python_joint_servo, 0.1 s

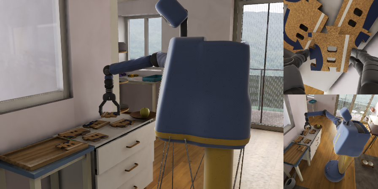R joints 93 67 -107 70 -76 5 83, 746 -775 77, 1 0 -100, 98 19 1, 124, tips 0 -76 177, 15 71 178, -15 71 178. Torso joints 692. Base. Camera -104 1417 653, 25 -95 -18, -97 -25 -1
arm.servo_j([1.622, 1.170, -1.873, 1.227, -1.325, 0.092, 1.451])
arm.gripper.move(0.124)
arm.move_thumb(0.000, -0.076, 0.177)
arm.move_index(0.015, 0.071, 0.178)
arm.move_middle(-0.015, 0.071, 0.178)
torso.move(0.692)
base.move(0.000, 0.000, 0.000)

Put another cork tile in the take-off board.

arm.servo_j([1.639, 1.157, -1.893, 1.355, -1.309, 0.080, 1.353])
arm.gripper.move(0.110)
arm.move_thumb(0.000, -0.057, 0.179)
arm.move_index(0.015, 0.057, 0.179)
arm.move_middle(-0.015, 0.059, 0.180)
torso.move(0.695)
